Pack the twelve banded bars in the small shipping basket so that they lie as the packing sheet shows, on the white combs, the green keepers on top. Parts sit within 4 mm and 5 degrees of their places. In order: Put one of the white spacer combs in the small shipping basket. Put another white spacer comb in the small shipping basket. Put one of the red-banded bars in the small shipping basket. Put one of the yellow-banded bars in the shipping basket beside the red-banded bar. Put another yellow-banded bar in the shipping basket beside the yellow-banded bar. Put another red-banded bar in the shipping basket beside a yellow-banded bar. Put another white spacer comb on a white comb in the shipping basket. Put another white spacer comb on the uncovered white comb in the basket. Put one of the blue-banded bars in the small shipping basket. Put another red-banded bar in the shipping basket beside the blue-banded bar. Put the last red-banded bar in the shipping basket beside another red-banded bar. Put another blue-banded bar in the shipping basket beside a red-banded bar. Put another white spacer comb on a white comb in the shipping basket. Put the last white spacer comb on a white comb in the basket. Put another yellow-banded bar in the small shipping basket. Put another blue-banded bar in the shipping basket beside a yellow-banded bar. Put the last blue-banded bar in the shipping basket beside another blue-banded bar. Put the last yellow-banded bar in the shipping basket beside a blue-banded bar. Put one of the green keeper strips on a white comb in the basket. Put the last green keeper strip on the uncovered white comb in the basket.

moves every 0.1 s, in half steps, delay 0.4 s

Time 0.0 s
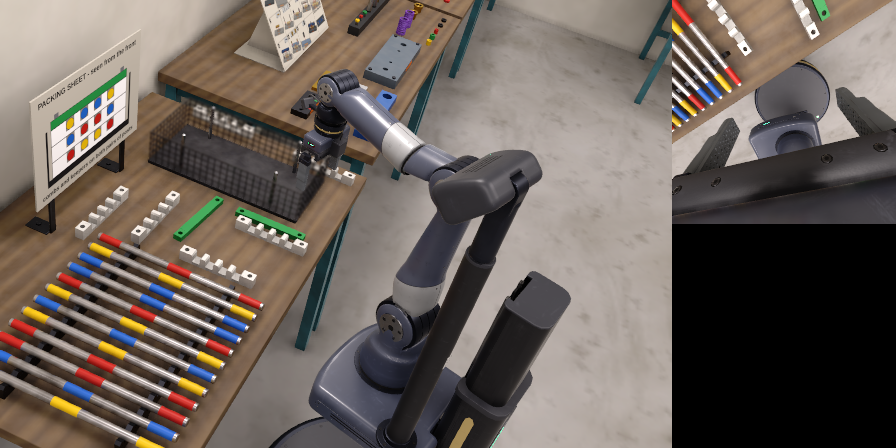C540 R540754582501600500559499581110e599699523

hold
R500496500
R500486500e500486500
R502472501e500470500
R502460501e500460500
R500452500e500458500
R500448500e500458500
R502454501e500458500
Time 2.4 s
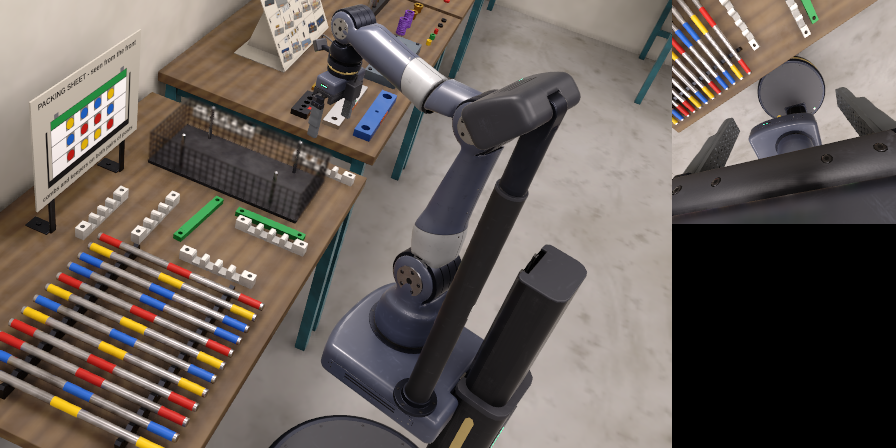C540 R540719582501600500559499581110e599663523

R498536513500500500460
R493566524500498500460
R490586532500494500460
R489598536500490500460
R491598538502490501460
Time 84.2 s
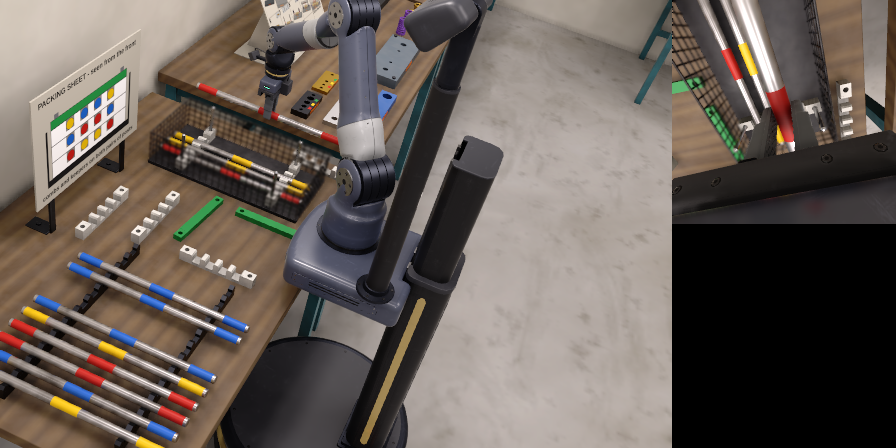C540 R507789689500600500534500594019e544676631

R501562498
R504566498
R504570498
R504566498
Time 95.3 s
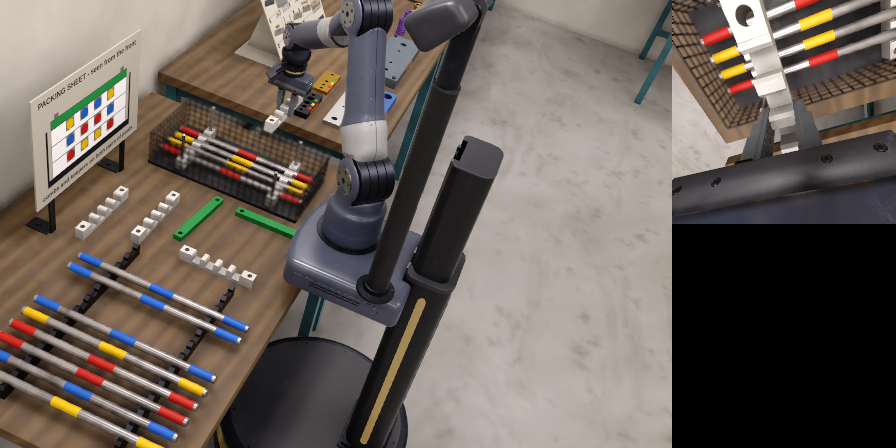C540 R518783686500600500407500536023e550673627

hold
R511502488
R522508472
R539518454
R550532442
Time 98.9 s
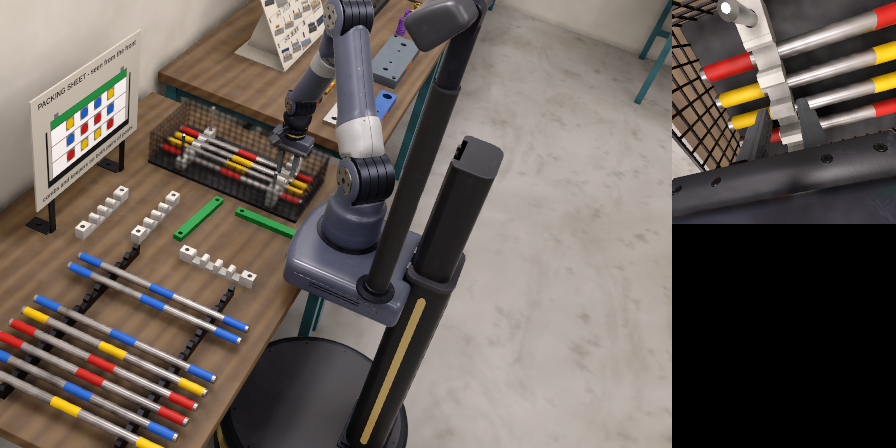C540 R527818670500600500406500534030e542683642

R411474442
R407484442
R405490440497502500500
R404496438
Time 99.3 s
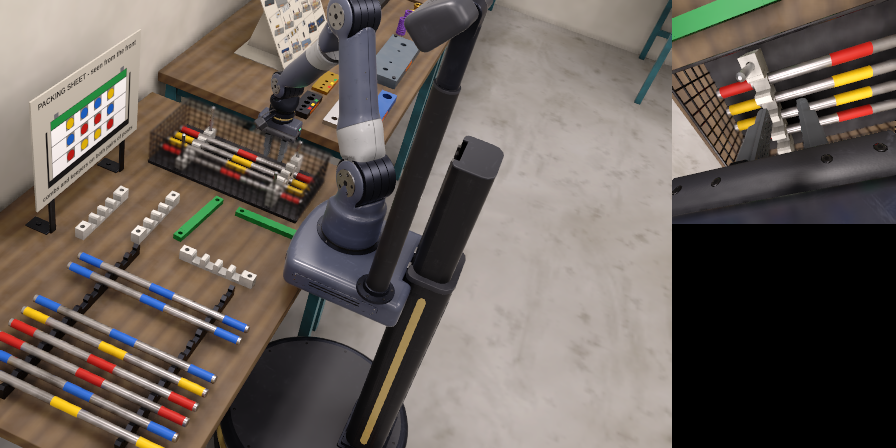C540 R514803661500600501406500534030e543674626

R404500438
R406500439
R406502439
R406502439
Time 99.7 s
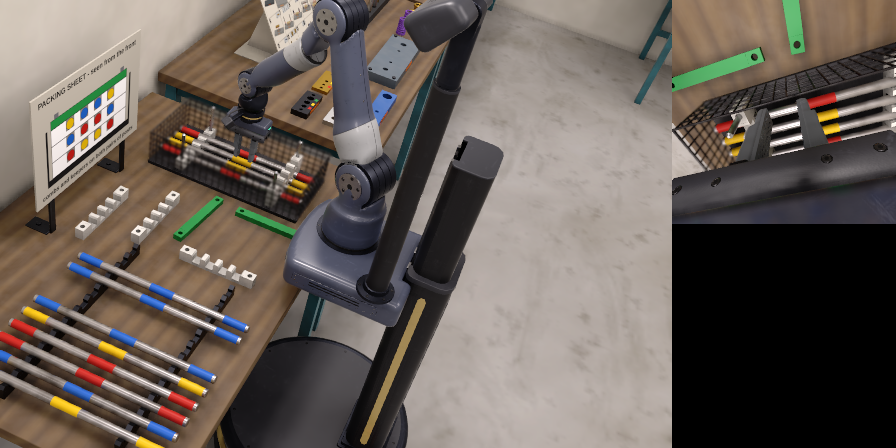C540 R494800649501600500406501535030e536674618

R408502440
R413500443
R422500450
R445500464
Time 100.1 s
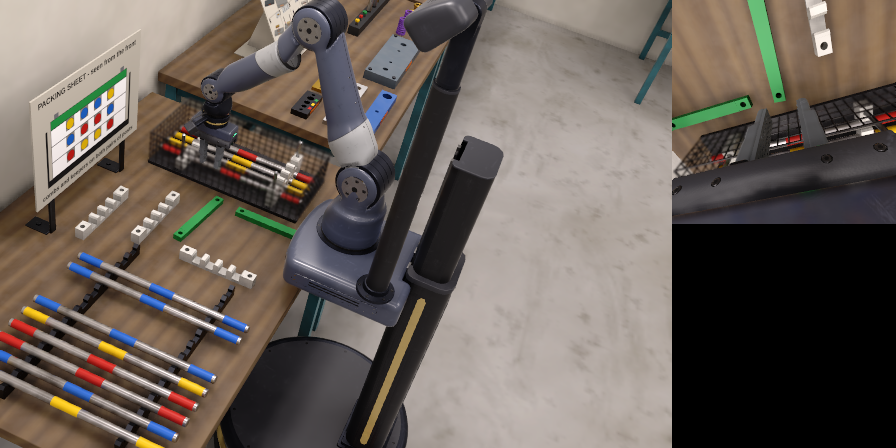C540 R474800636501600500406501535030e525677613

R466500479
R487500491
hold
hold
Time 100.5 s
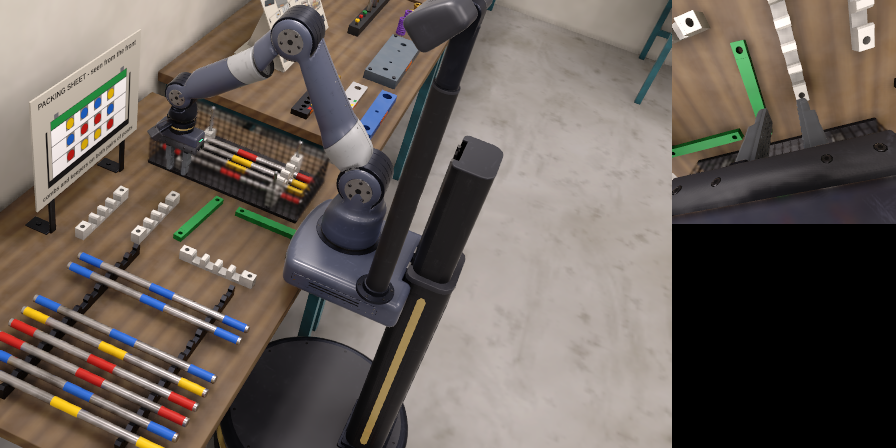C540 R456800624501600500406501535030e515682608

R502498501
R500500500500500500509
R496508492
R490520483
R483544476
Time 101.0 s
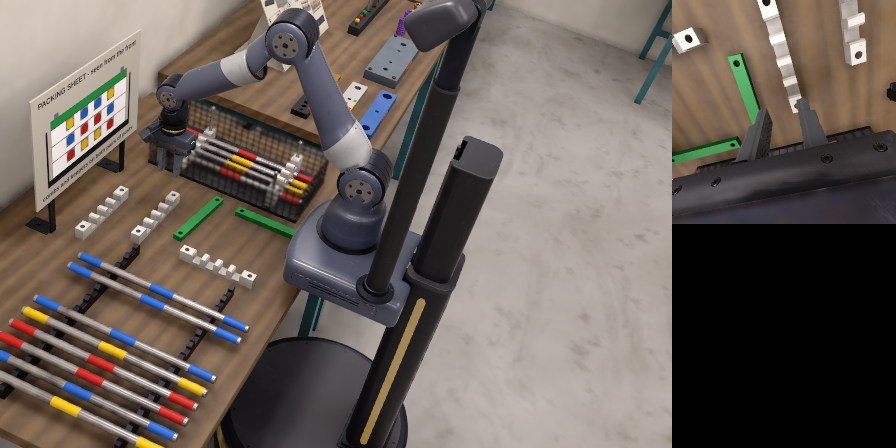C540 R453800622500600500406500535030e513684607

R482568473
R486582478
R492586487
R496578495
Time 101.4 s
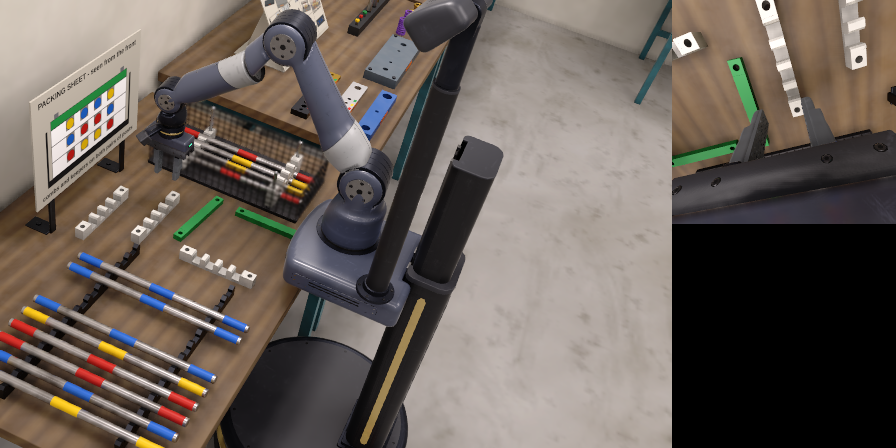C540 R452802620500600500406500535039e511685606

R501570498
R503556500
R502544501
R502534501
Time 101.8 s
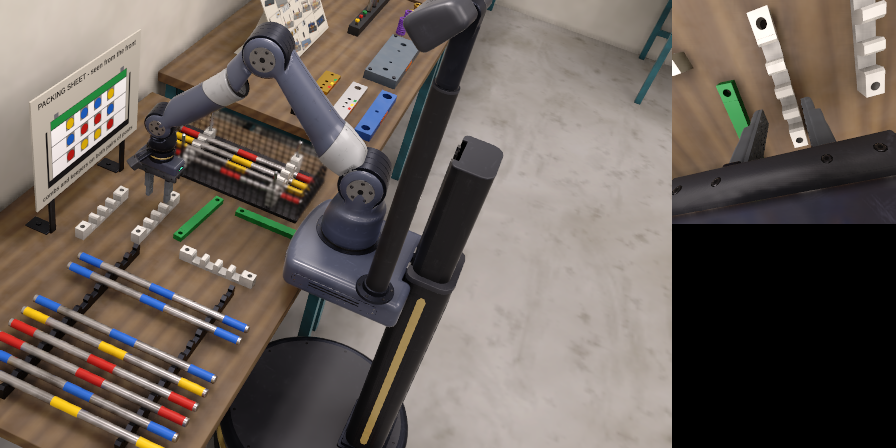C540 R448819616501600500406501535039e500695606

R503524500
R503510500
hold
hold
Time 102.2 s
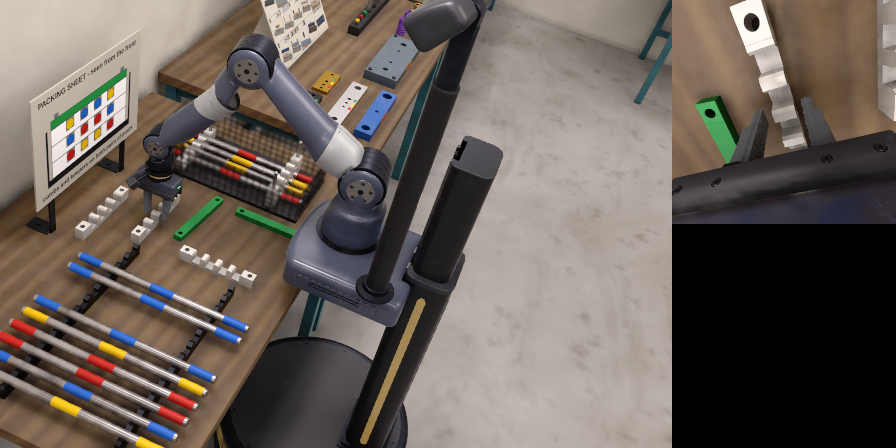C540 R448832616501600500406501535039e494704607

hold
hold
R503498502
hold
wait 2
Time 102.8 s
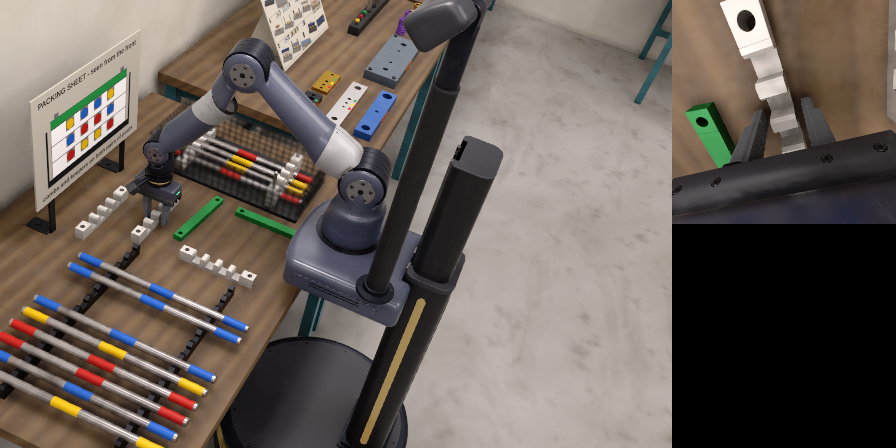C540 R448835616500600500406500535039e493706607

R503498500500500500460
hold
hold
hold
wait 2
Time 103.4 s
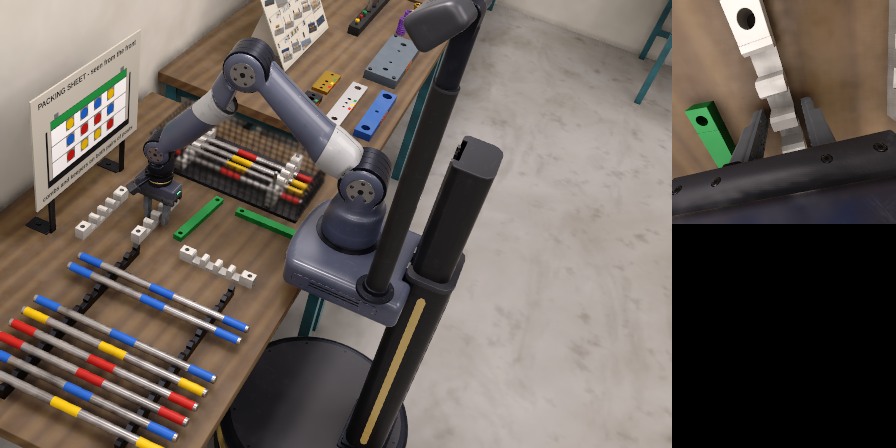C540 R448835616500600500406500535039e493706607

R502490501
R502472501
R502448501
R502424501
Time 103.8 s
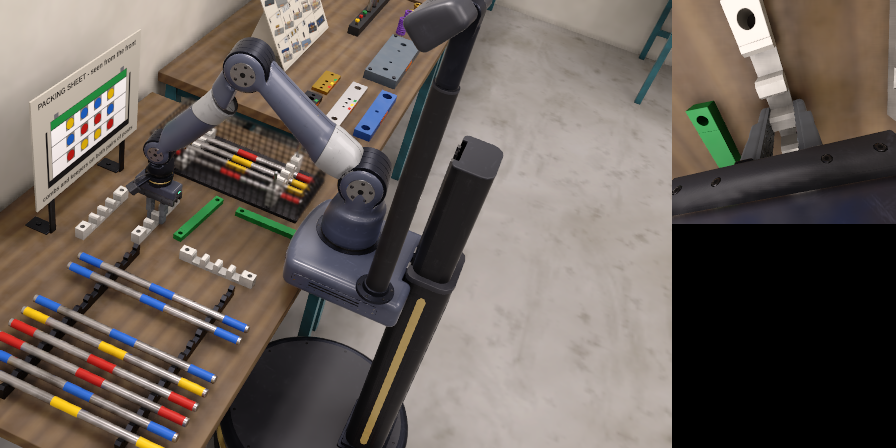C540 R448835616501600500406500535024e493706607

R503426500
R503448500
R502470501
hold
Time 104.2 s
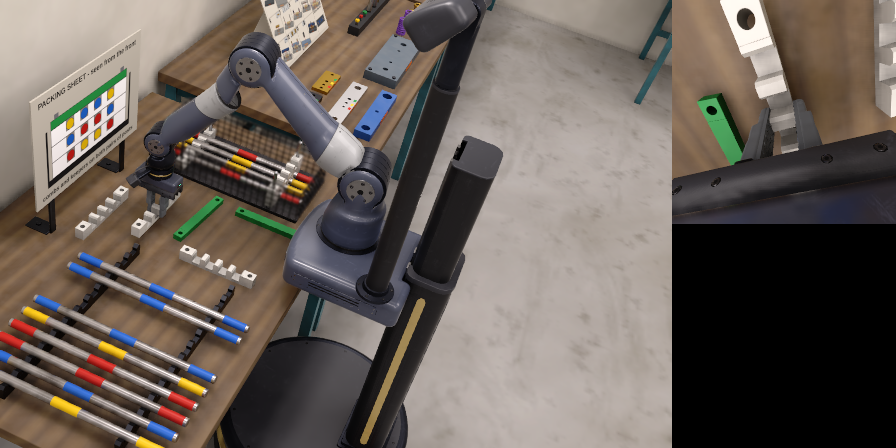C540 R448827616500600500406500535023e495702607

hold
hold
hold
R503480500
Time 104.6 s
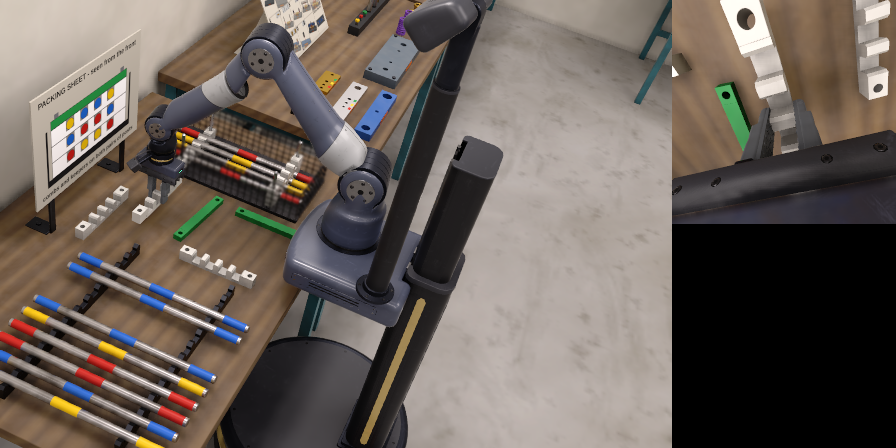C540 R448818616500600500406500535023e501695605

R502458501
R502428511
R503408524
R504402539
R504410557
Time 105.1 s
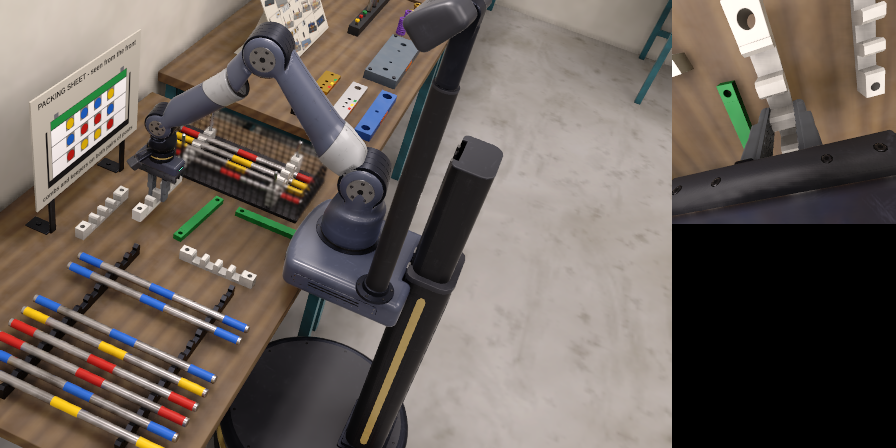C540 R448815616500600500406500535023e502694605

R504424574500498500500
R505440587
R505454597
R506468602
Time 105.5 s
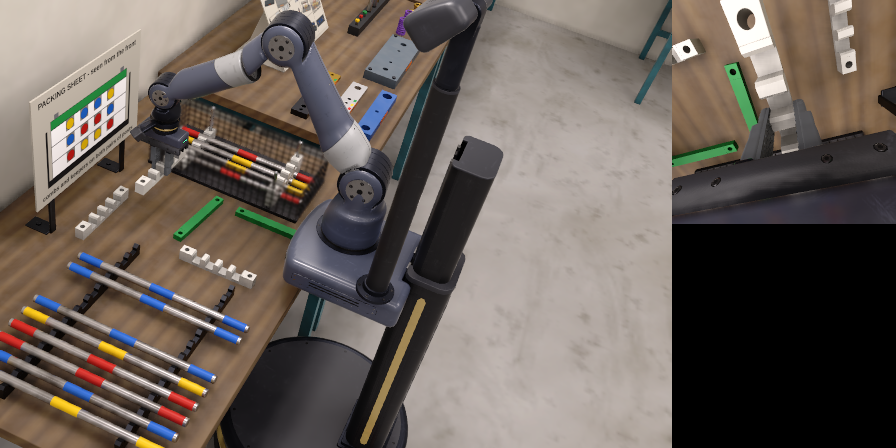C540 R448796622500600500406500535023e511685606

R506480607
R506486607
R506492607
R507496608
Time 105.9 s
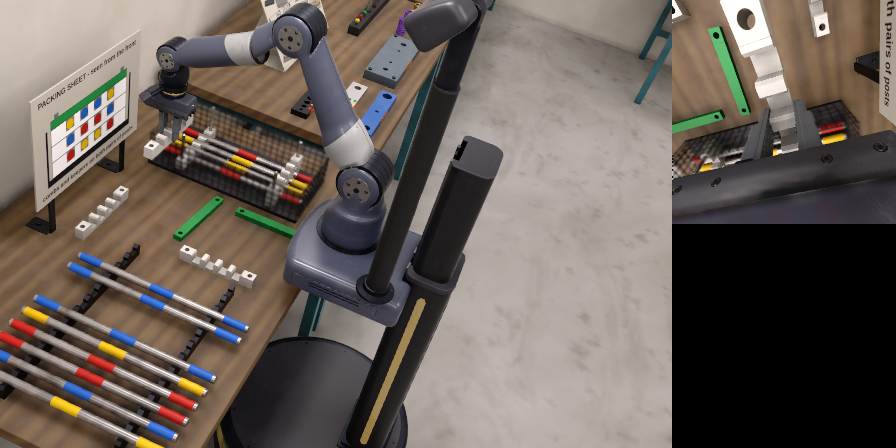C540 R449784641500600500406500534023e516683613

R506500607
R506500607
R506498607502500501500
R506498607
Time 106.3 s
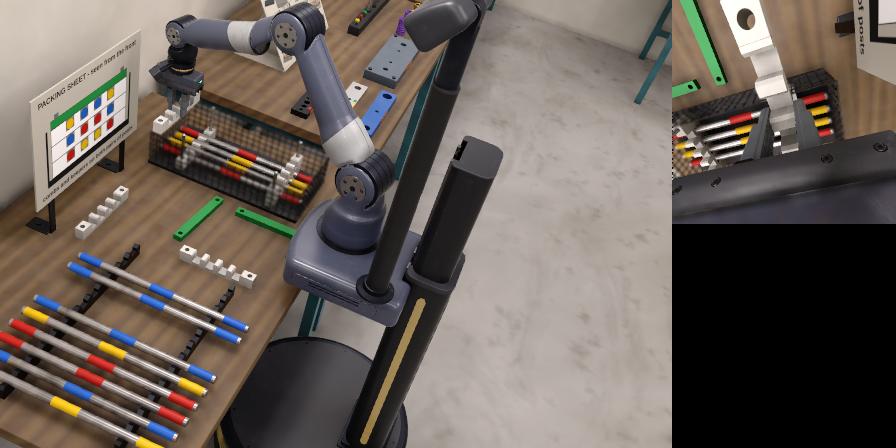C540 R450782665501600500406501534023e515688623

R506498599
R507500588
R505498562
R504498539
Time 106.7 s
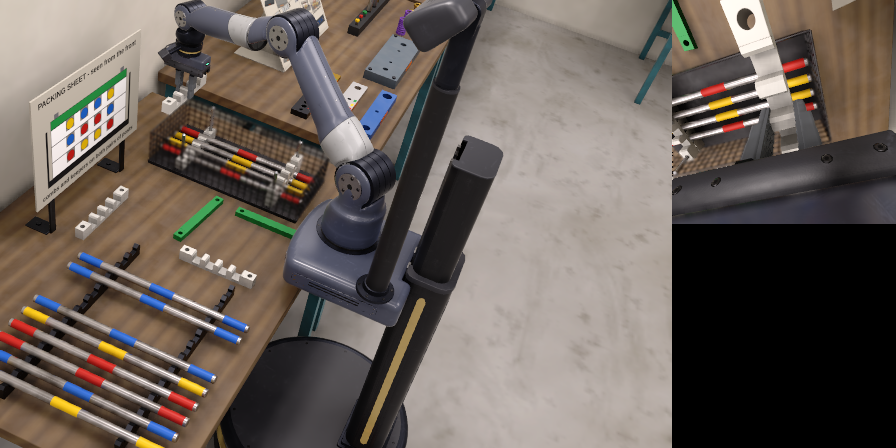C540 R451782688500600500406501534023e513697636

R501498516
hold
R501498498
hold
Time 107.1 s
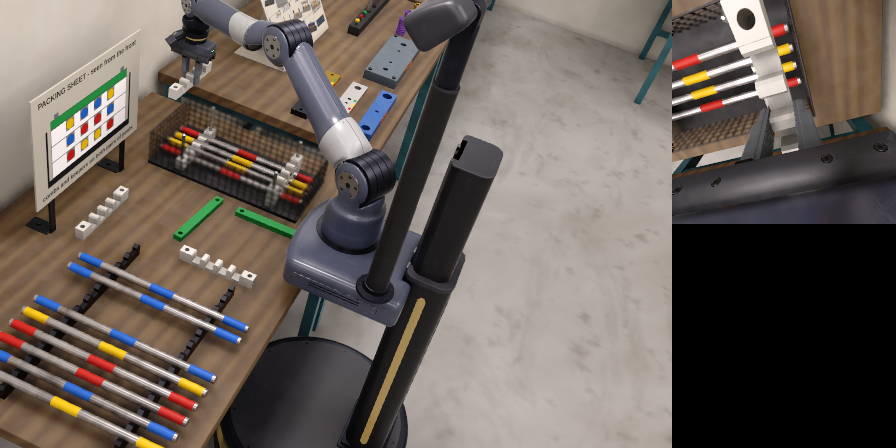C540 R451782705500600500406500534023e511709647

R505498496
R513504485
R523510470
R539530452
R547550440
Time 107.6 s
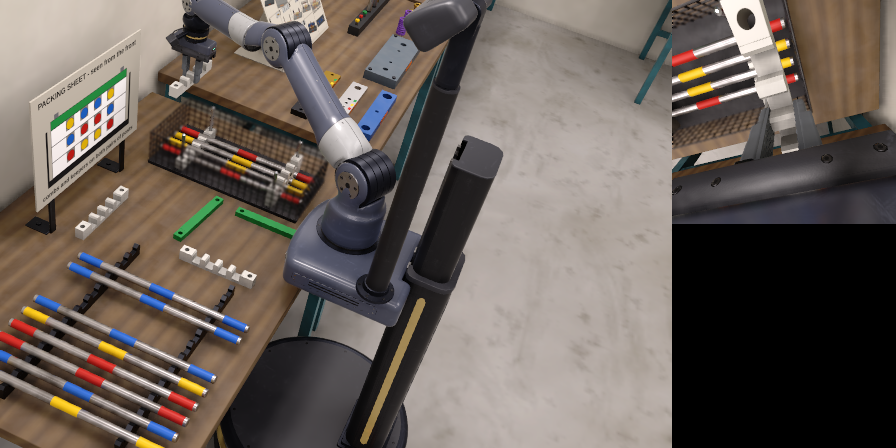C540 R451782706500600500406500534023e511711648

R538562453
R520564475
R509556491
R503544495
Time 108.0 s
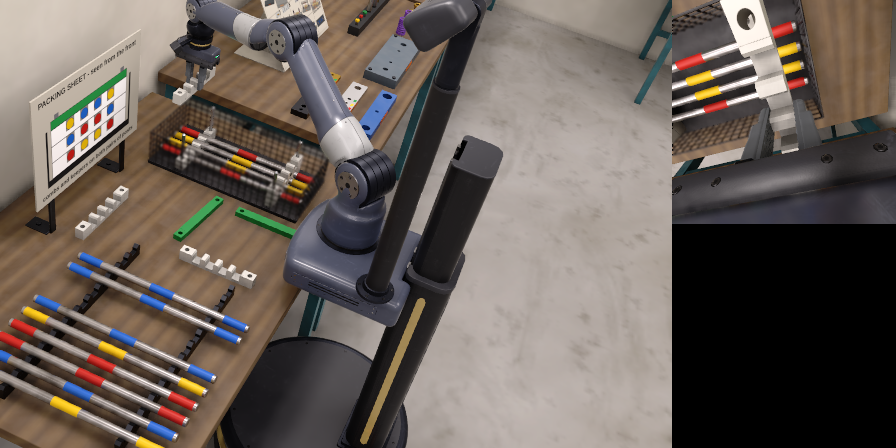C540 R456786700500600500406500534023e514703644

R501536498
R501534498
R503548500
R503564500
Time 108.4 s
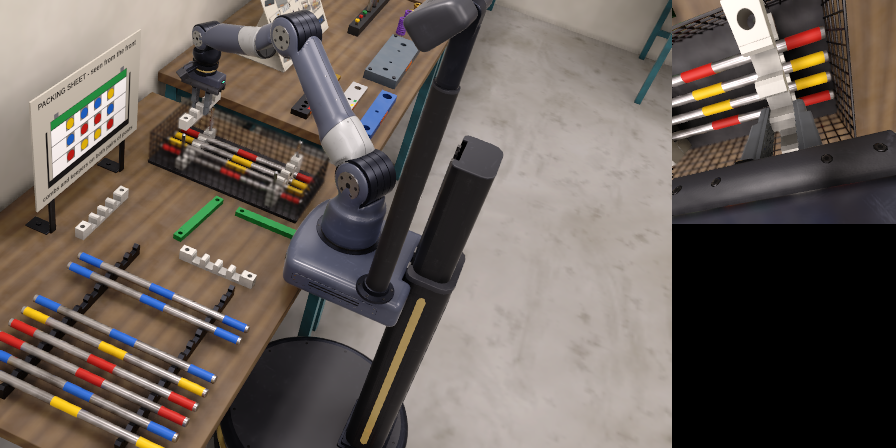C540 R461800694500600500406500534023e515701643

R503568500
R501560498
R501546498
R501528498
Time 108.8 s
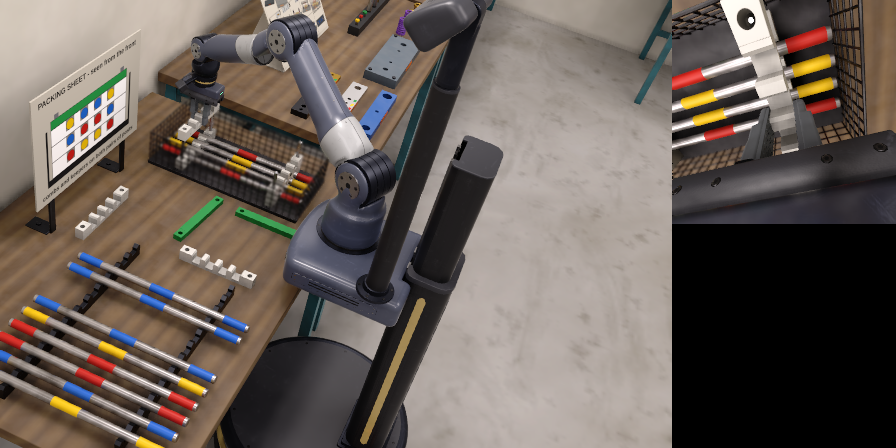C540 R461809694500600500406500534023e513705645

R503512500
hold
hold
hold
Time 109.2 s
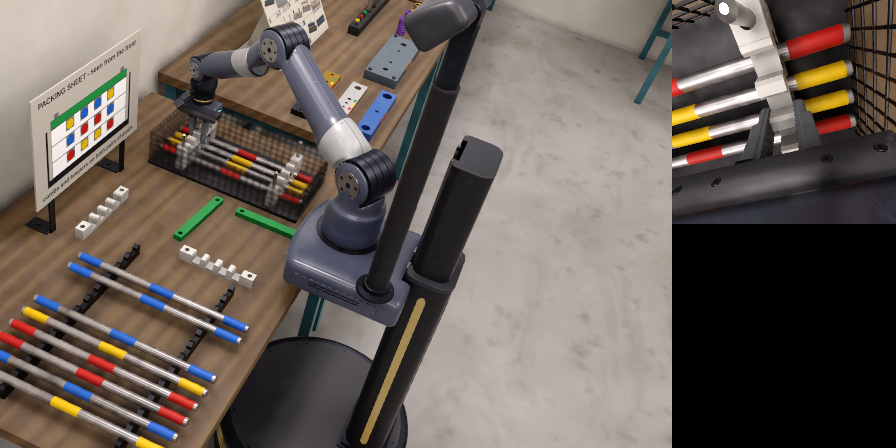C540 R461822694500600500406500534023e510712648

R501498498500502500514
R500498500500502500507
hold
hold
hold
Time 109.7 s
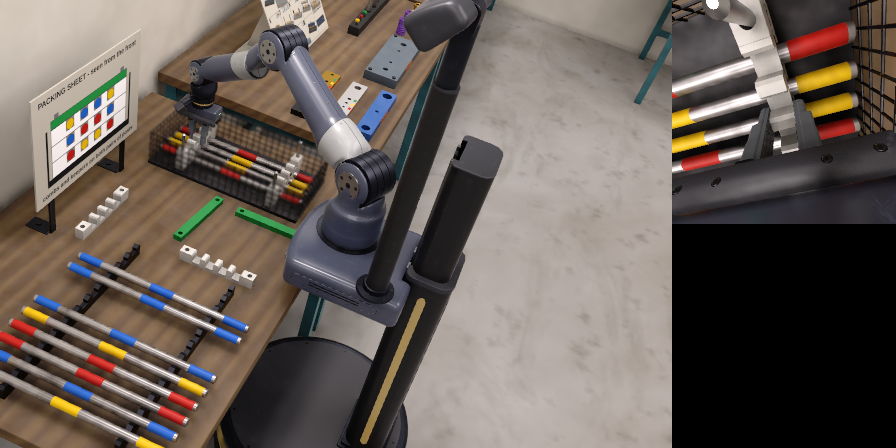C540 R462824694500600500406500534023e510713648

hold
R503480500
R502456497
R502424494
R501402488499504502500
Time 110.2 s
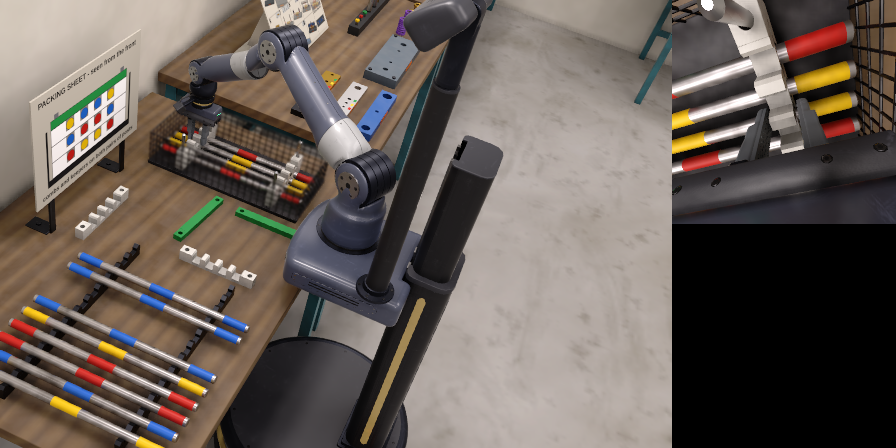C540 R461824694500600500406500535030e509714648

R502394477499512502500
R503394465500518500500
R502406445501526498500
R503420429498532499500
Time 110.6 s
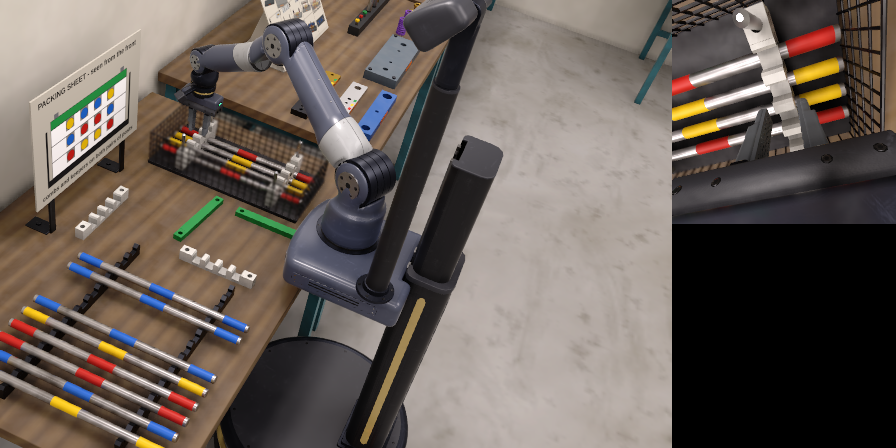C540 R461812693500600500406500535030e511708646

R503434409498534499500
R504452400498534499500
R504470393500536500500
R505486391500536500500
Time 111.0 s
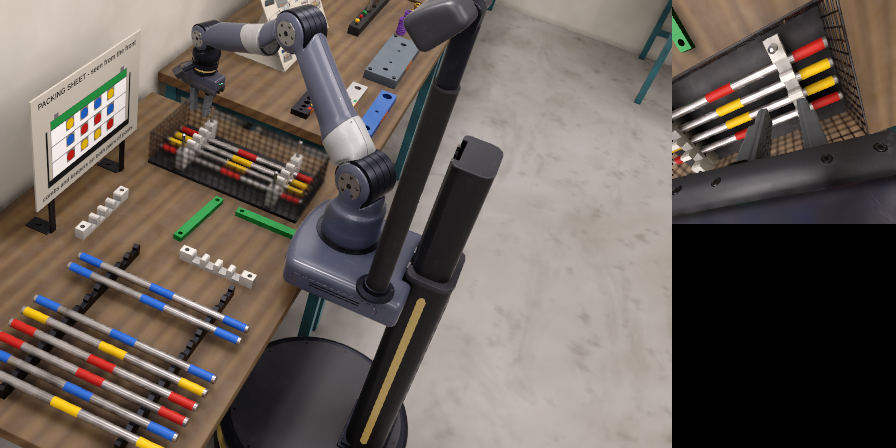C540 R462792684500600501413499550030e517694637

R503496387498534499500
R502500389497534500500
R504504390497536500500
R504508390500536500500
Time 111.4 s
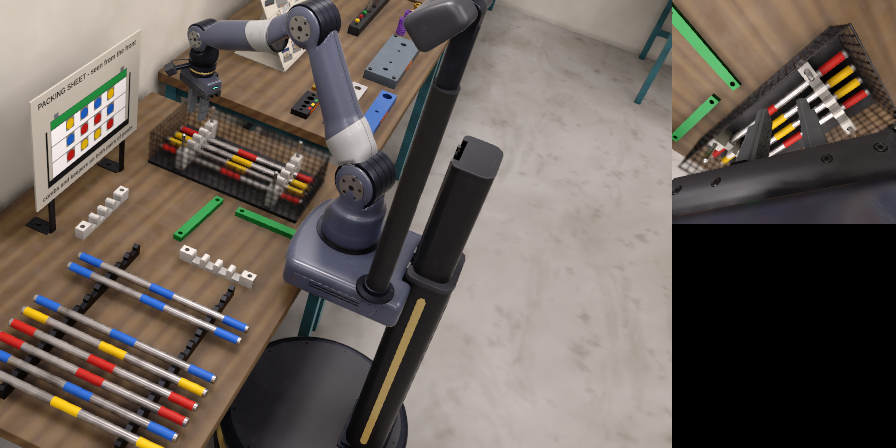C540 R462783662500600501430499571030e523682623

R504510390500536500500
R504512390497536500500
R504514390497534500500
R504516390498534499500
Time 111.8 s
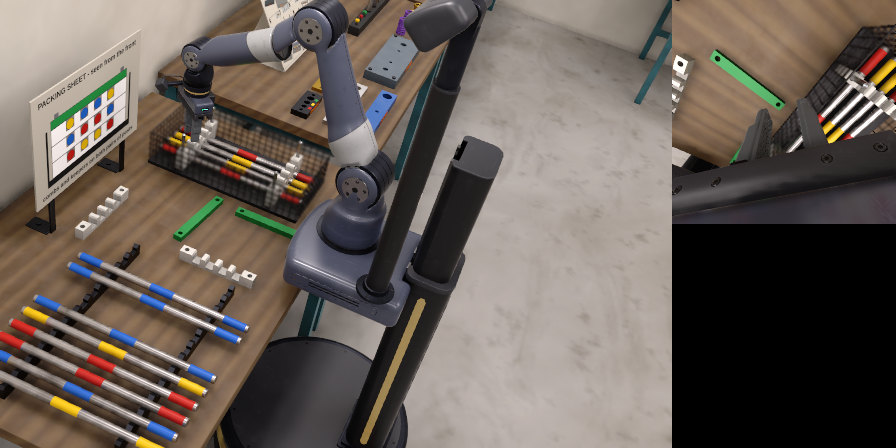C540 R463783638500600500451500587030e526677612

R504516390498536499500
R503516392497536500500
R503518392499536502500
R504520393500534500500
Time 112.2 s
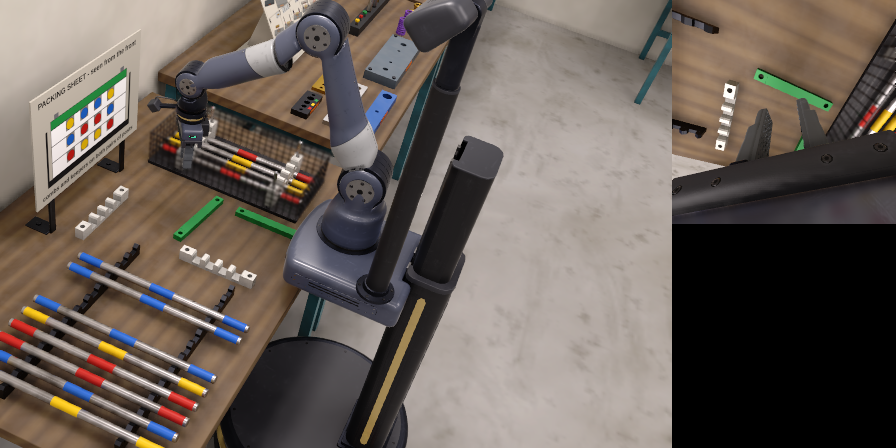C540 R463786614500600501475499597030e527674602

R505522391498536499500
R504522393497536500500
R503522392497532500500
R503522395498528499500
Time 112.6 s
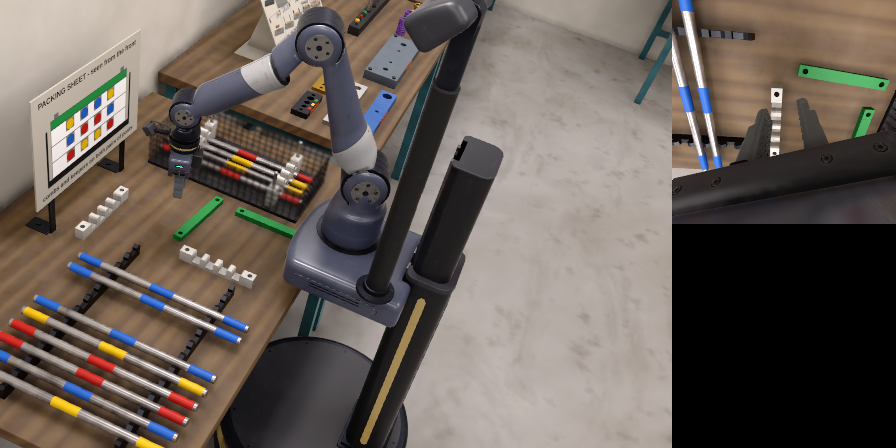C540 R464790590500600501502499600030e526674592

R504522400500520500500
R504520410499512502500
R503514436497506500500
R502508462
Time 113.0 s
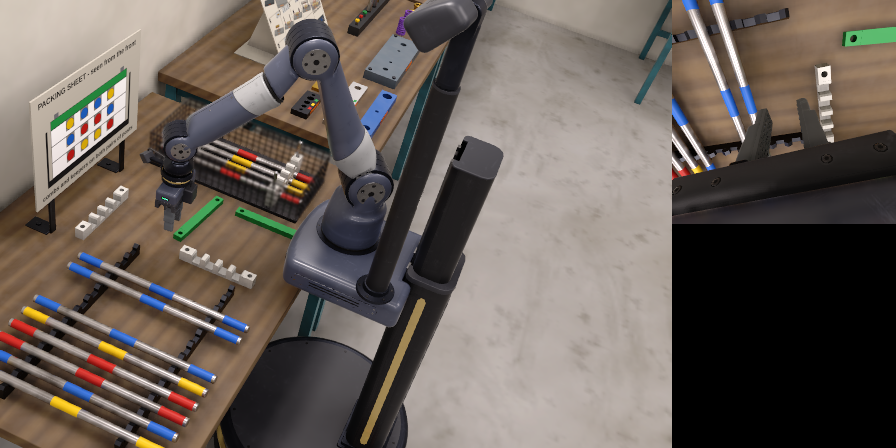C540 R464795566500600501526499597030e522677582

R502502484
hold
hold
hold
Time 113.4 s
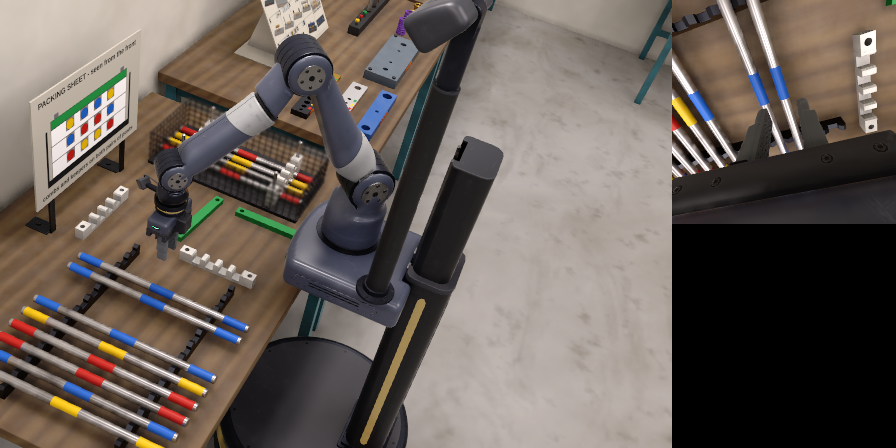C540 R465799550500600501534499594030e519680572

hold
hold
R500500503
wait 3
R502514501
R500534500
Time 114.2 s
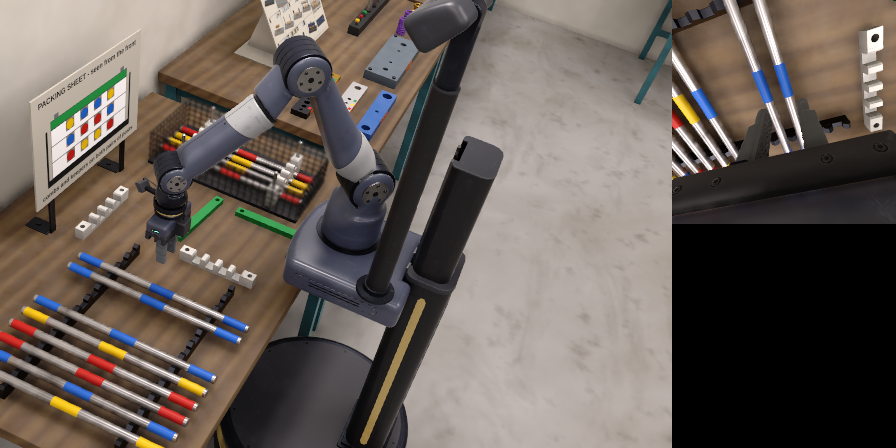C540 R465800548500600500534500594030e519681571

R500560500
R500580503
R502584504
R500572503
R502560501
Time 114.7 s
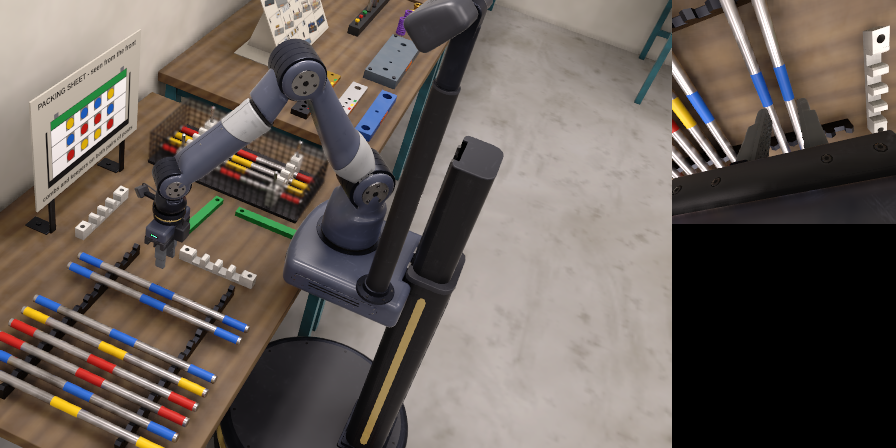C540 R464805548500600500534500594030e517683570

R502550501
R502536501
R502524501
R502514501
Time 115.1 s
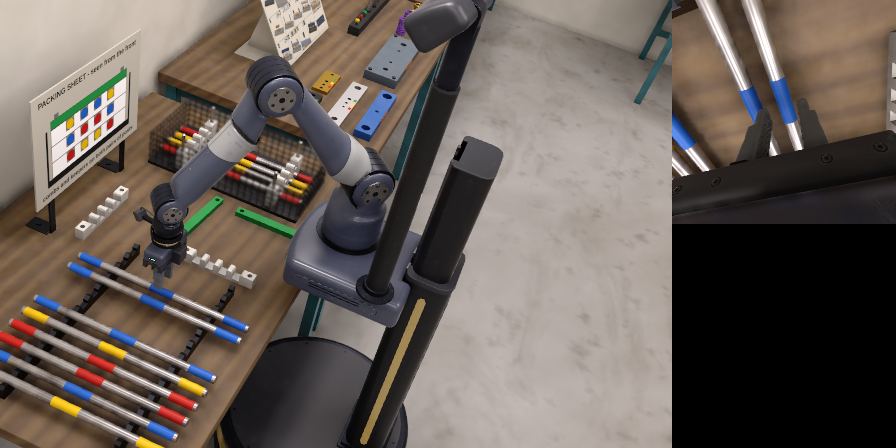C540 R464822548500600500534500594030e507692567

R502504501
hold
hold
R502498501500500500469
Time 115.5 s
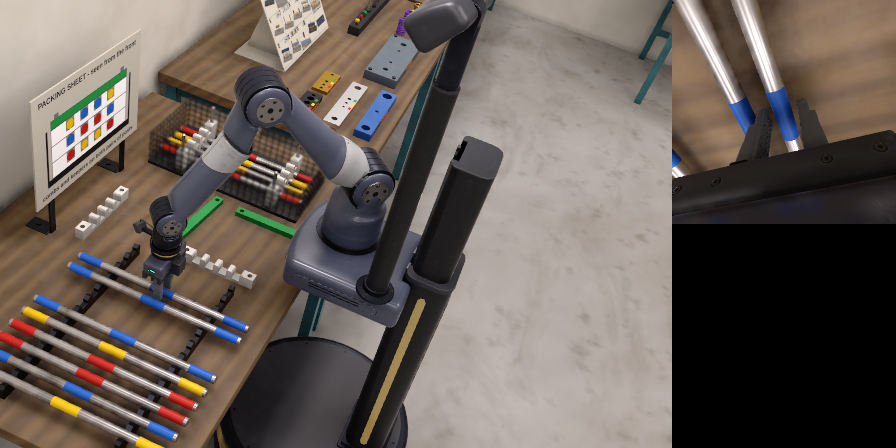C540 R464830548500600500534500594030e503697565

hold
hold
hold
R502496501
R502480501
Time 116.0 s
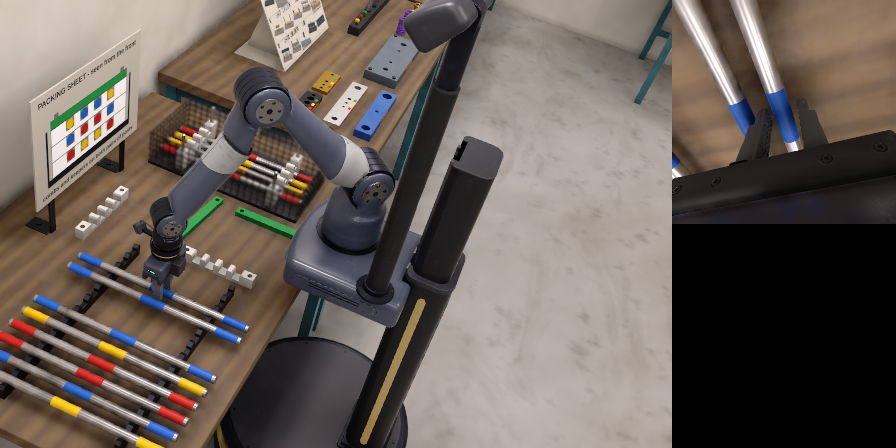C540 R464830548500600500534500594027e502698565

R502458501
R500430500
R502410501
R502424501
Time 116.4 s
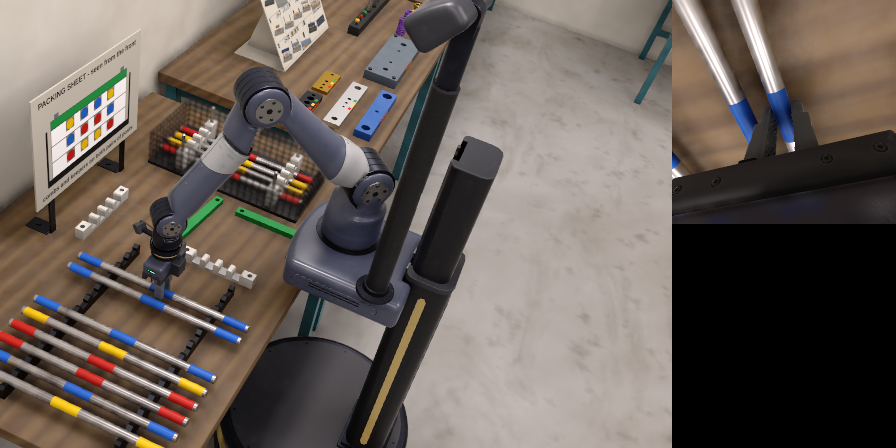C540 R464830548500600500534500594019e502698564

R502452501
R502476501
hold
hold
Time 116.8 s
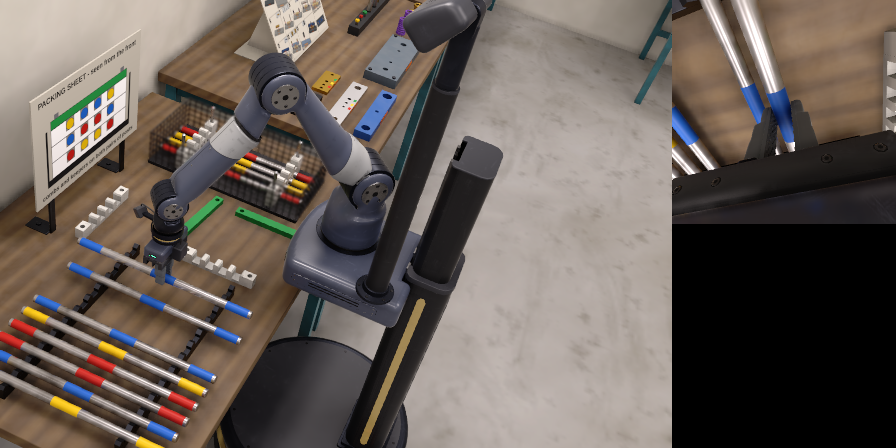C540 R464816548500600500534500594019e509690567

hold
R502474501
R502452504
R505422513
R508404527
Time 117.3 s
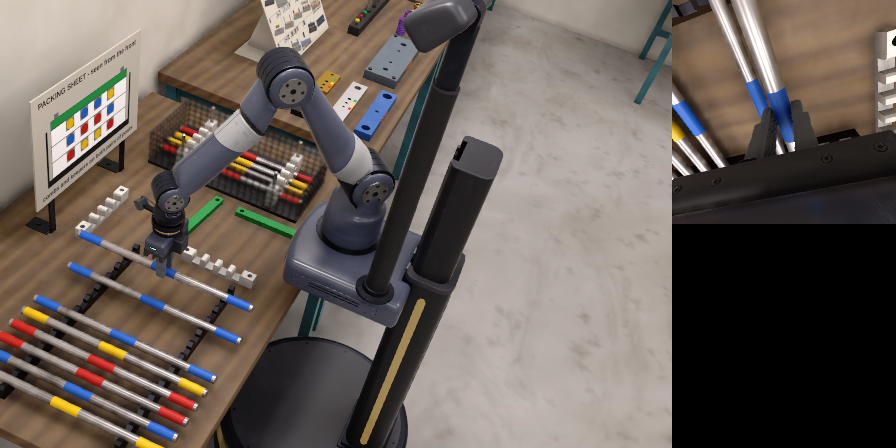C540 R464812548500600500534500594019e512687568

R513402548
R517414566
R523432582
R525448593
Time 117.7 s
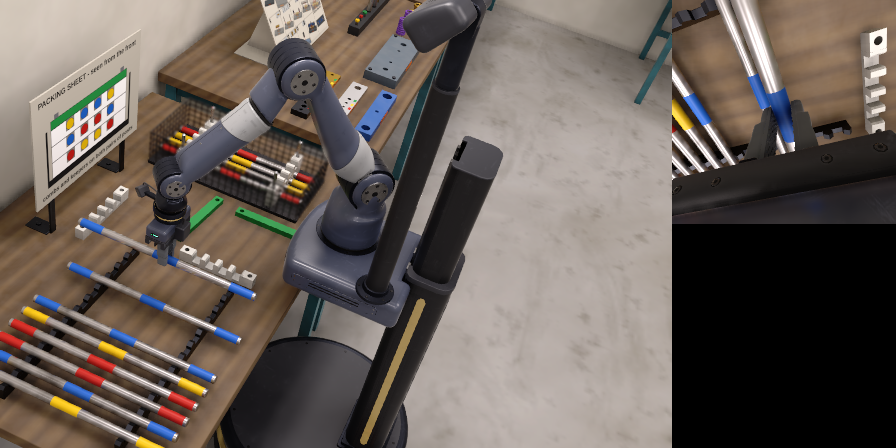C540 R465801550500600500534500594019e517682571

R528464603
R528476606
R528486606
R531490605
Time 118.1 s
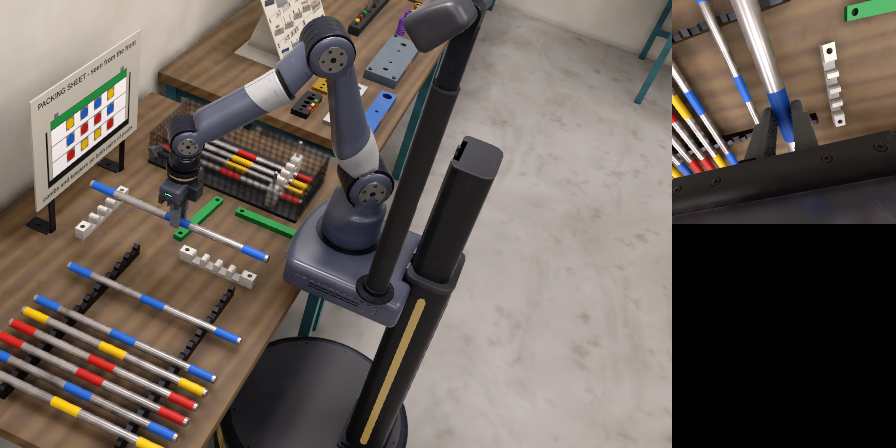C540 R469785565500600500534500594019e529673581

R536494606
R540494604502502501500
R544494602
R546494601
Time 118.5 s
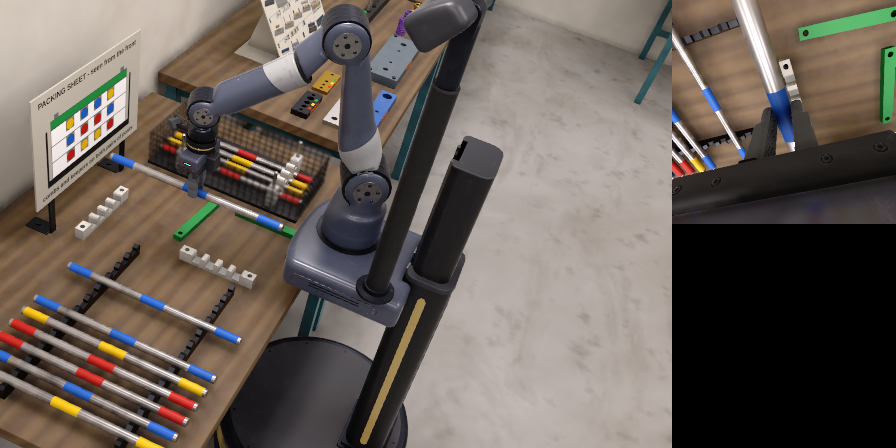C540 R474782585500600500534500594019e538669590

R549494601
R552494600
R552494600
R553496598
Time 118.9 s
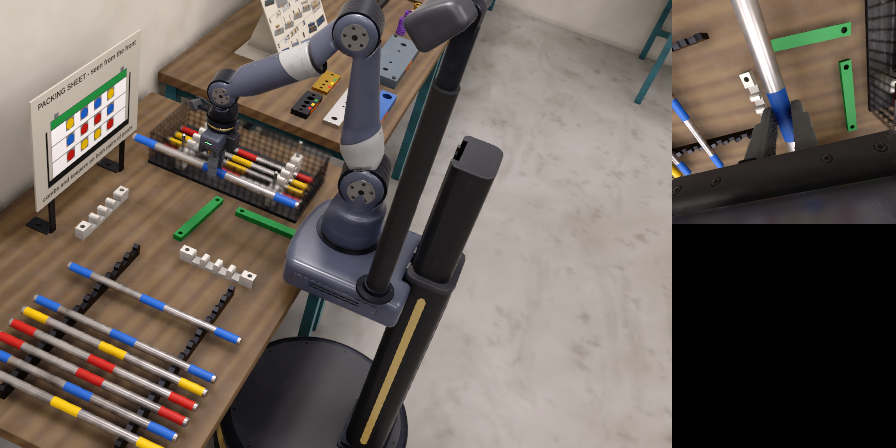C540 R483782610500600500534500594019e544667596

R554496597
R557496596
R557494596
R557494596
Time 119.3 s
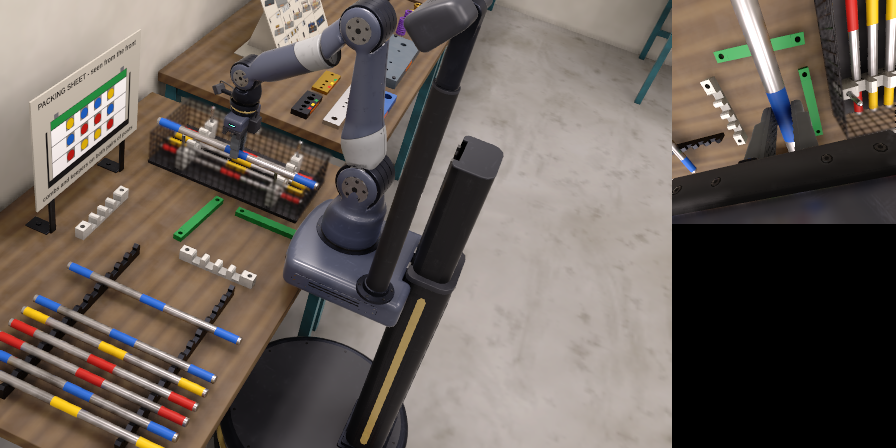C540 R494782631500600500534500594019e549666601

R554496590
R550496579
R536494557
R522494535
